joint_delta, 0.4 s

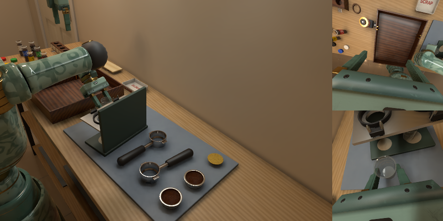R joints 105 -2 -120 86 -140 130 119, 472 -99 68, 14 -69 -71, -98 -19 0, 44. L joints 143 44 -111 98 162 -119 91, 466 235 337, -1 1 -100, 0 -100 -1, 110. Torso joints 282. Base. Camera 45 -960 694, 55 61 -56, 76 -65 4

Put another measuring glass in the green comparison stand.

R501540491528490483505489 B500500500
